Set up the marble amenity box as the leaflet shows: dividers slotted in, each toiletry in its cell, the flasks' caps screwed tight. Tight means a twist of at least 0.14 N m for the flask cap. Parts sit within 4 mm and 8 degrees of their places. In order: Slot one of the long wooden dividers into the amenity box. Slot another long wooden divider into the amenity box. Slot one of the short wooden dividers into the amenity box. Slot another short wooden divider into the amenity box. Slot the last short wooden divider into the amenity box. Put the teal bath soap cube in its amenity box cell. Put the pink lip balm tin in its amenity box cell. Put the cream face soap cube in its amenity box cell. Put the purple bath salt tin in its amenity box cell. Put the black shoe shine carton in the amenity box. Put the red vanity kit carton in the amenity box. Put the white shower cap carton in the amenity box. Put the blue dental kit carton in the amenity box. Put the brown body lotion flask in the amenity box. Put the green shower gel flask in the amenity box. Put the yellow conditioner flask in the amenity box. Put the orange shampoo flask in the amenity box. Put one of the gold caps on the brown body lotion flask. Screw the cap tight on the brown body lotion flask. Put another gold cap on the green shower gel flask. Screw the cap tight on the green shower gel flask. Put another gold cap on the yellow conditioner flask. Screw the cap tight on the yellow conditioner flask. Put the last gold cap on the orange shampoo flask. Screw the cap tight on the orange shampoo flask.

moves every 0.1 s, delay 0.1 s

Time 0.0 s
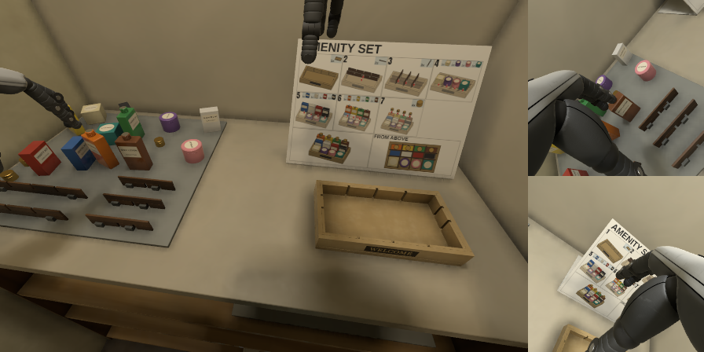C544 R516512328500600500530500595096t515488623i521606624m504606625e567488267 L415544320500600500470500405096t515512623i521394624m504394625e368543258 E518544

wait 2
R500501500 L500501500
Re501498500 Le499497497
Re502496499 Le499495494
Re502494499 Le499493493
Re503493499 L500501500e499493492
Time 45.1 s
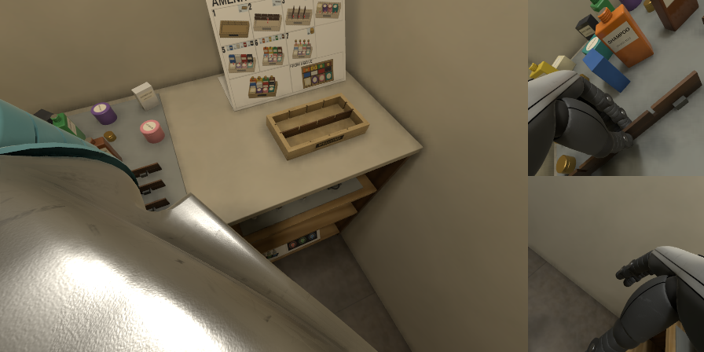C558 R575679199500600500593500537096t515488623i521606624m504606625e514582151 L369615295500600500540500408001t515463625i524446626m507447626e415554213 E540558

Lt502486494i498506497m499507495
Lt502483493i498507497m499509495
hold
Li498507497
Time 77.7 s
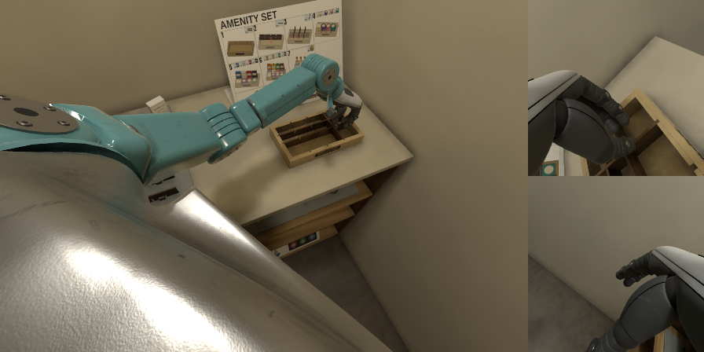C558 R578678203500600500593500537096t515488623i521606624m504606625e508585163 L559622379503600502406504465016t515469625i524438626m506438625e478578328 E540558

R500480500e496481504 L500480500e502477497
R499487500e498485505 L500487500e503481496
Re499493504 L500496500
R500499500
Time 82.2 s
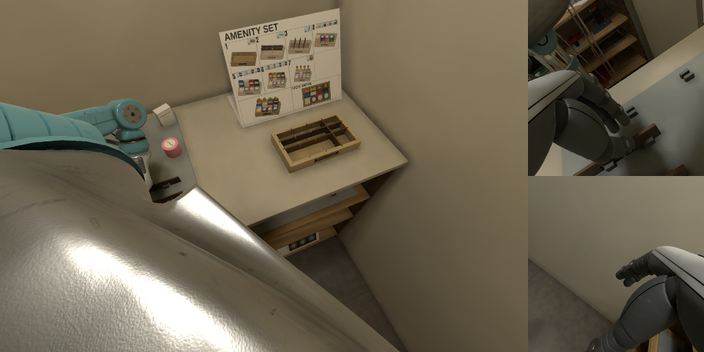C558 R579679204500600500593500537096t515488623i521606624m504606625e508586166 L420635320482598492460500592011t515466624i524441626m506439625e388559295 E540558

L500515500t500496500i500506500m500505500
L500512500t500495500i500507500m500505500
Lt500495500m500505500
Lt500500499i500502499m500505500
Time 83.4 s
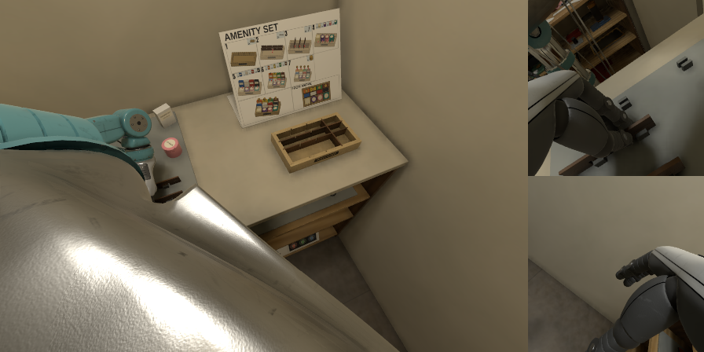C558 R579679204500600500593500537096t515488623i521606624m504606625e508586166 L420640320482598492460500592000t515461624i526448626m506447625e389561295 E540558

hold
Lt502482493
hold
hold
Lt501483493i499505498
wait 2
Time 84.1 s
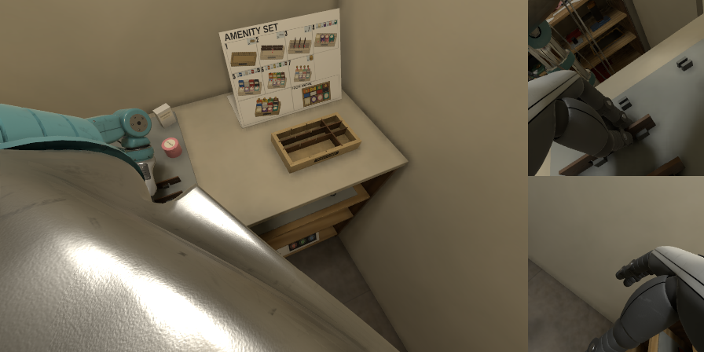C558 R579679204500600500593500537096t515488623i521606624m504606625e508586166 L420640320482598492460500592000t515461624i525448626m506447625e389561295 E540558

hold
hold
L500494500
L501487501
L507481503
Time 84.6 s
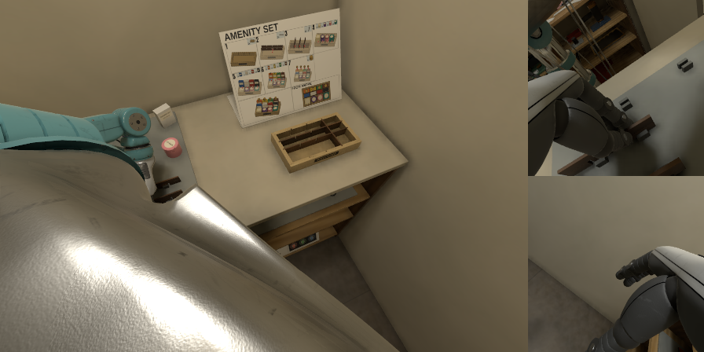C558 R579679204500600500593500537096t515488623i521606624m504606625e508586166 L420637320482598492460500592000t515461624i525448626m506447625e389560295 E540558

L516480507
L531485513500497500500
L543491518500493500500
L548495521500488500500
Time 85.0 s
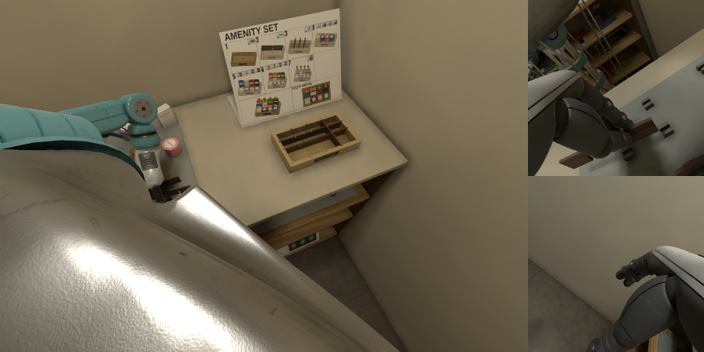C558 R579679204500600500593500537096t515488623i521606624m504606625e508586166 L432631325482598492456499590000t515461624i525449626m506446625e392560302 E540558

L547497521500484501500
L546498520501482500500
L545498519501481500500
L544498519501480500500
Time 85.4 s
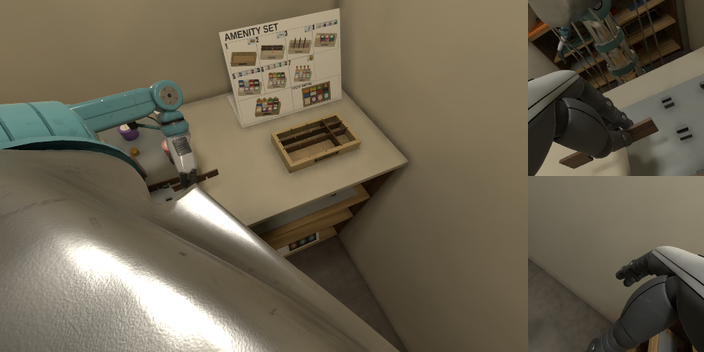C558 R579679204500600500593500537096t515488623i521606624m504606625e508586166 L451630333483598488436498577000t515461624i525449626m506446625e399566311 E540558

L544498519500480500500
L544498519500480500500
L543498519500481500500
L543498519501481500500
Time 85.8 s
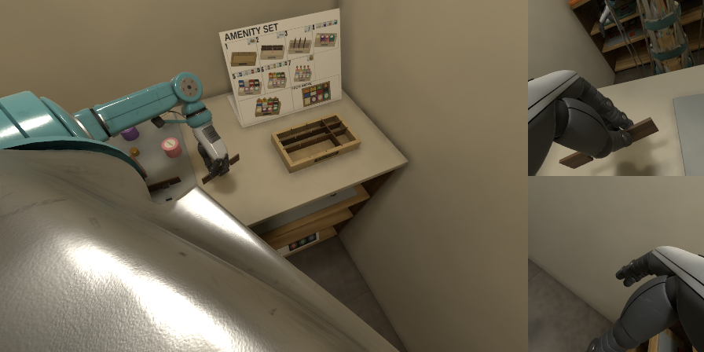C558 R579679204500600500593500537096t515488623i521606624m504606625e508586166 L469629341486598484417497556000t515461624i525449626m506446625e409573315 E540558

L543498518501481501500
L544498519501481501500
L544498519500481500500
L543497519500481500500
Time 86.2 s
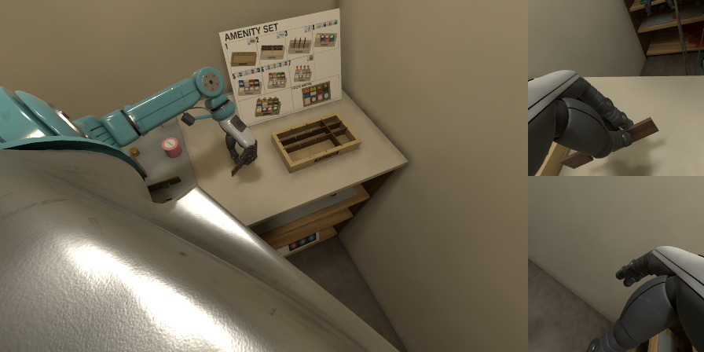C558 R579679204500600500593500537096t515488623i521606624m504606625e508586166 L487628349489597480405496531000t515461624i525449626m506446625e420579320 E540558

L543498519500480500500
L543498518501480501500
L543498518501481501500
L543498519500481500500
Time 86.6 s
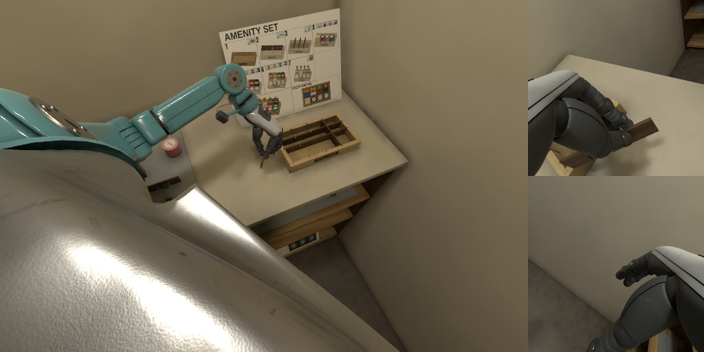C558 R579679204500600500593500537096t515488623i521606624m504606625e508586166 L505627357494597478400494503000t515461624i525449626m506446625e432583323 E540558

L543498519500481500500
L542498518500481500500
L543497518500481500500
L546498519500482500500
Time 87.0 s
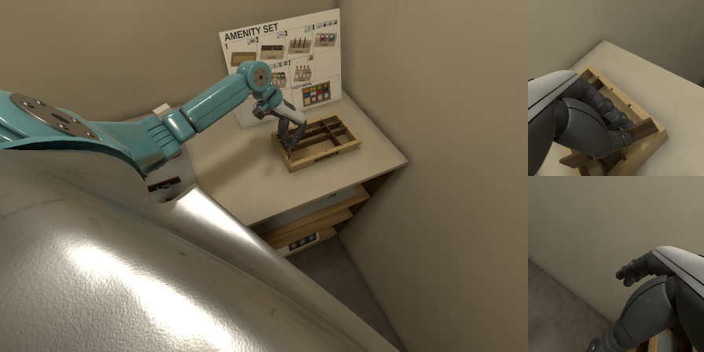C558 R579679204500600500593500537096t515488623i521606624m504606625e508586166 L524626364500597476403494476000t515461624i525449626m506446625e447585326 E540558

L547498520500484501500
L545500519501489501500
L540501517501494500500
L527505511
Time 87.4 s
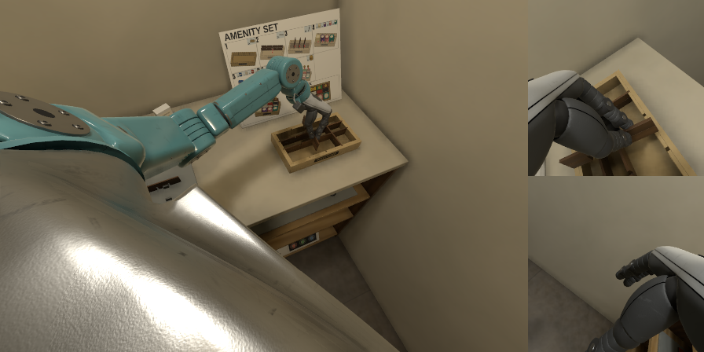C558 R579679204500600500593500537096t515488623i521606624m504606625e508586166 L542626372503597475408493460000t515461624i525449626m506446625e465581329 E540558

L513508506
L504507502
hold
hold
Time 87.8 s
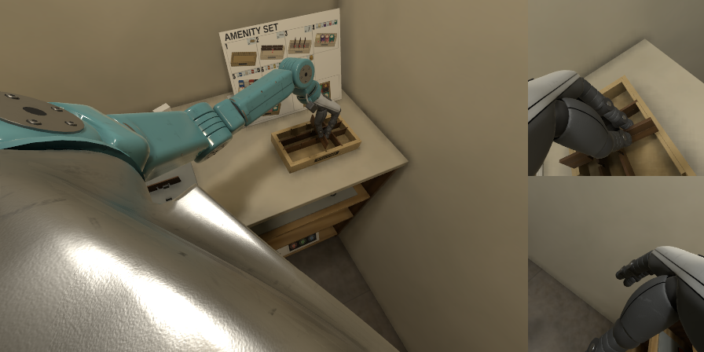C558 R579679204500600500593500537096t515488623i521606624m504606625e508586166 L546628374503597476409493460000t515461624i525449626m506446625e469580329 E540558

hold
hold
L499501501501498499500
L499502501501495497500
L498504500502492495500
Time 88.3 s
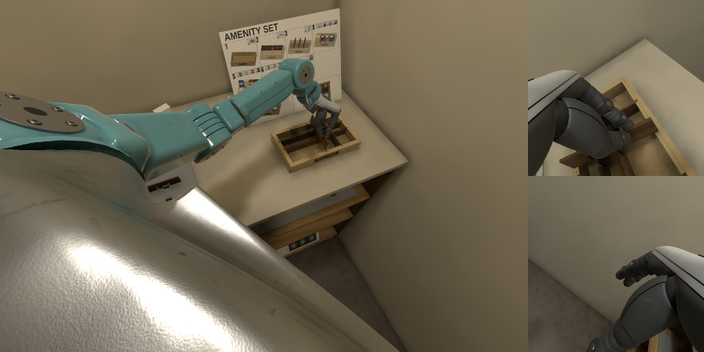C558 R579679204500600500593500537096t515488623i521606624m504606625e508586166 L546628374504597477409494458000t515461624i525449626m506446625e468581328 E540558

L497505500503490494500
L498504500503491494500
L499502500502494496500
L499501500501497498500
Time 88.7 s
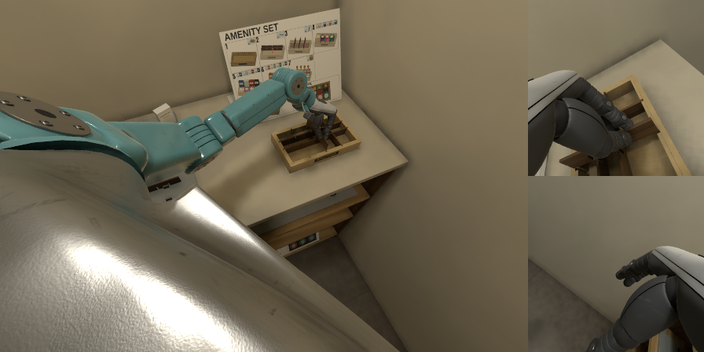C558 R579679204500600500593500537096t515488623i521606624m504606625e508586166 L546630374515597481415503447000t515461624i525449626m506446625e463586325 E540558

hold
hold
hold
L501501500
L501502499499500499500
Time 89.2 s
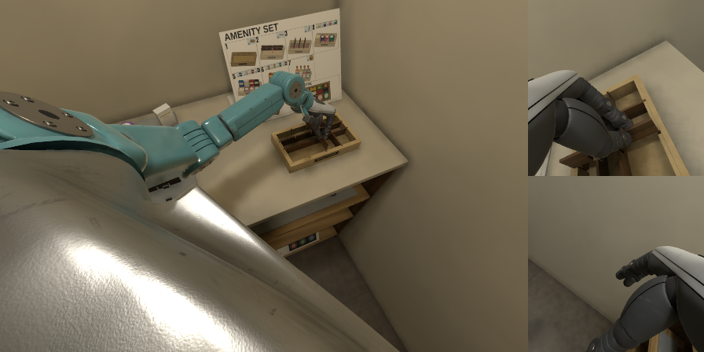C558 R579679204500600500593500537096t515488623i521606624m504606625e508586166 L545630374516597482416504446000t515461624i525449626m506446625e463586324 E540558

L501502499
L500502500
L500502500499501500500
L500501500500502500500
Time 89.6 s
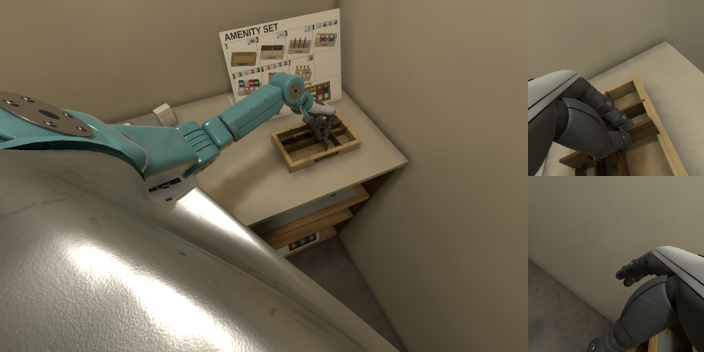C558 R579679204500600500593500537096t515488623i521606624m504606625e508586166 L546631374517597481416504446000t515461624i525449626m506446625e463586324 E540558

L501501500500502500500
L501501501500502500500
L501502501
L500503501501500501500
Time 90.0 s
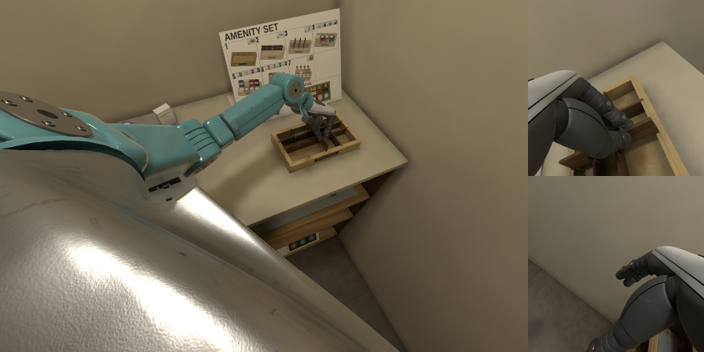C558 R579679204500600500593500537096t515488623i521606624m504606625e508586166 L546632374516597481414504448000t515461624i525449626m506446625e464586325 E540558

L500503500502498501500
L500502500501497500500
hold
L501500501500498500500
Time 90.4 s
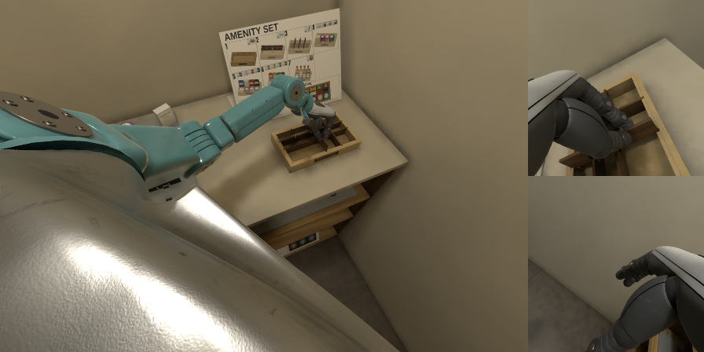C558 R579679204500600500593500537096t515488623i521606624m504606625e508586166 L546632375516597482416504446000t515461624i525449626m506445625e463586324 E540558

L501500501500499500500
L500500500500501500500
L499501499500502500500
L498501499500503500500
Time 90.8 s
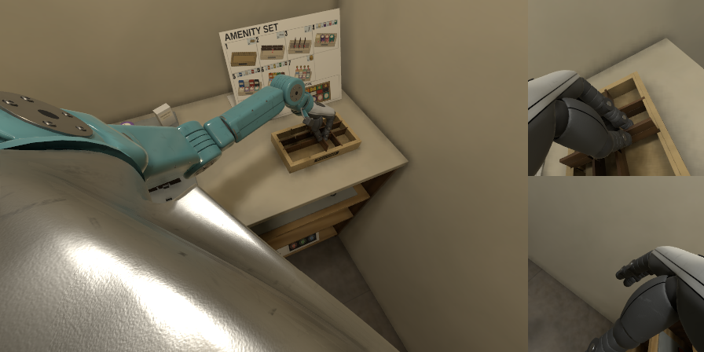C558 R579679204500600500593500537096t515488623i521606624m504606625e508586166 L546633375516597482416504446000t515461624i525449626m506445625e463586324 E540558

hold
L500502499502500501500
L501503499502498501500
hold
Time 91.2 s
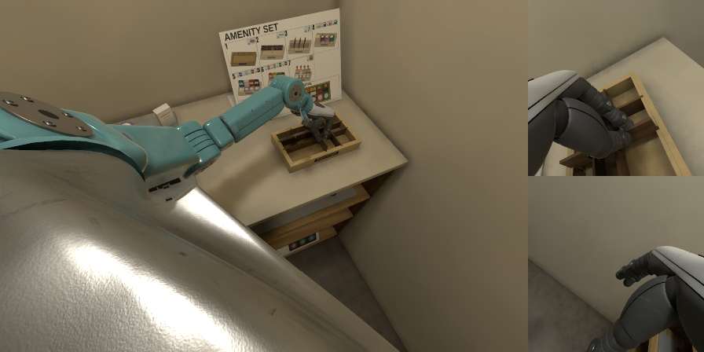C558 R579679204500600500593500537096t515488623i521606624m504606625e508586166 L546633374515597484415504447000t515461624i525448626m506445625e463587324 E540558

hold
hold
L500501500501501500500
L501503499502501500500
L500504499502500500500
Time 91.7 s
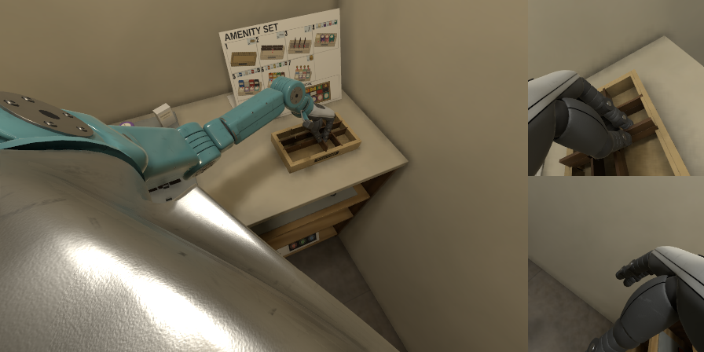C558 R579679204500600500593500537096t515488623i521606624m504606625e508586166 L546634374515598485415505447000t514461624i525449626m506445625e463587323 E540558

L500505499
L500505500
L500505500
L500505501
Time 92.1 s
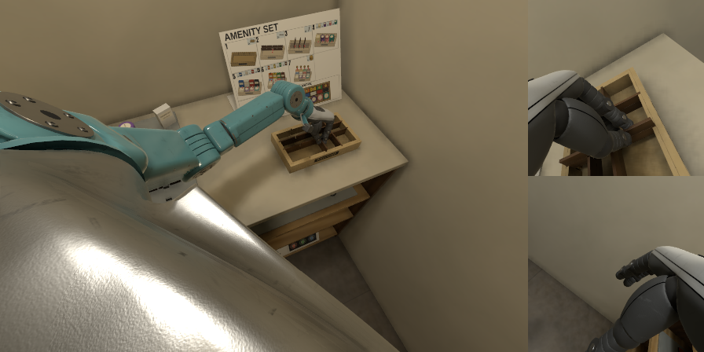C558 R579679204500600500593500537096t515488623i521606624m504606625e508586166 L546636374515598486415506447000t514461624i525449626m506445625e463588322 E540558

L500505501
L500505500
L500505500
L500505500
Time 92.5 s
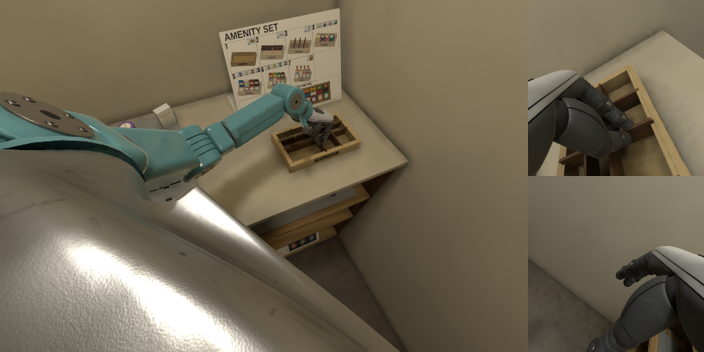C558 R579679204500600500593500537096t515488623i521606624m504606625e508586166 L546638374515598486415506447000t514461624i525449626m506445625e464588322 E540558

L500504500
L500503500
hold
hold
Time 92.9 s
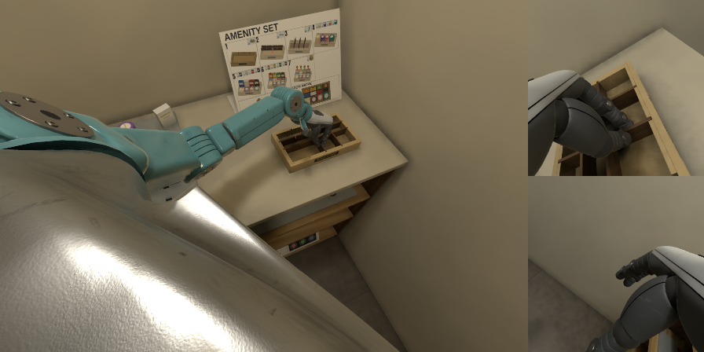C558 R579679204500600500593500537096t515488623i521606624m504606625e508586166 L546639374515598486415506447000t514461624i525448626m506445625e464588322 E540558

Lt502492497i499503499m500504498
L500500500t500501500i500499500m500501500
Lm500499500
L500498500t500501500i500498501m500498500
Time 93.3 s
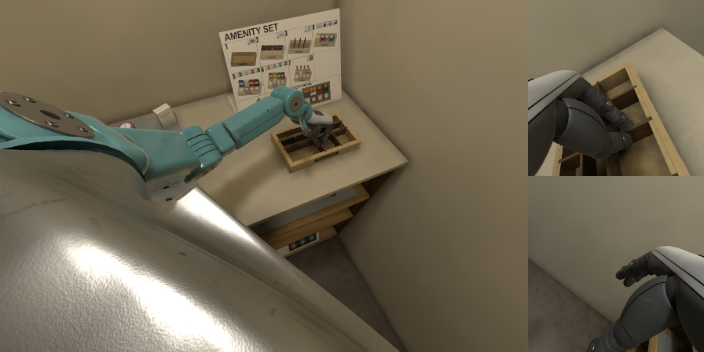C558 R579679204500600500593500537096t515488623i521606624m504606625e508586166 L546639374515598486415506447001t514463624i525449626m507445625e464588322 E540558

L500492500t500501500i500497501m500497500
L498485500t500502500i500496501m500497500
L490481497t501508500i500487500m500492500
L479481494500501500500t501509500i500487500m500492500
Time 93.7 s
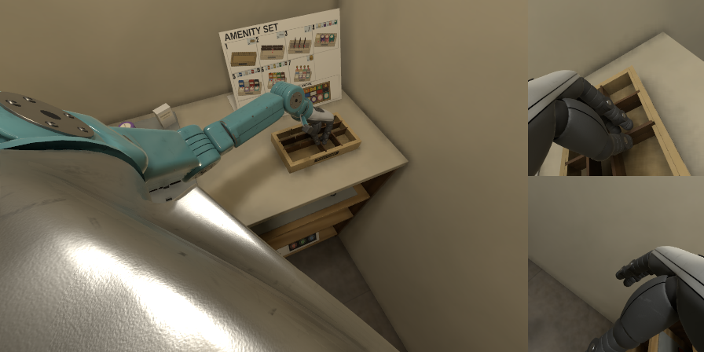C558 R579679204500600500593500537096t515488623i521606624m504606625e508586166 L544634374515598486415506447009t514466624i525444627m507440625e461588323 E540558

L464487489500505500500t501506500i499491498
L453494485500510501500t500502500
L450498484501515501500
L452499485501518501500
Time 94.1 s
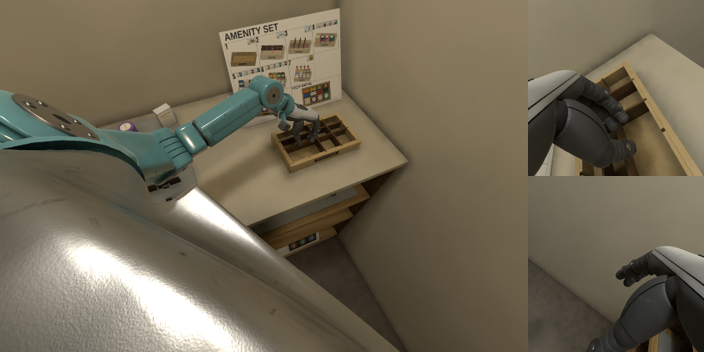C558 R579679204500600500593500537096t515488623i521606624m504606625e508586166 L527630368513598486409506458022t515472624i524435625m507434625e444588321 E540558

L454500486501520502500
L456500487502520502500
L457500487502520501500
L457500486501521501500
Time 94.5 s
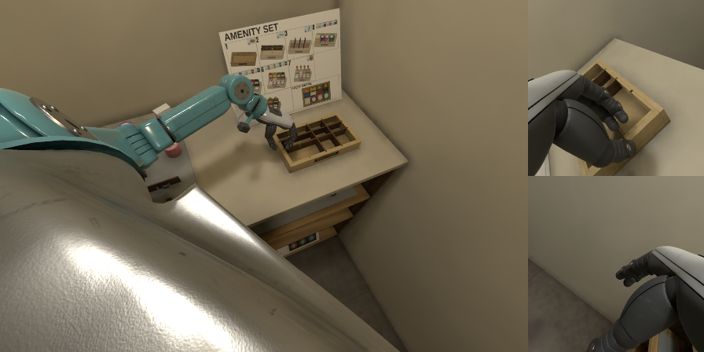C558 R579679204500600500593500537096t515488623i521606624m504606625e508586166 L508630362507599487401505485022t515472624i524435625m507434625e428584320 E540558

L456500486501521501500
L456500487502520501500e475488495
L457500487502520501500
L457500486502520500500
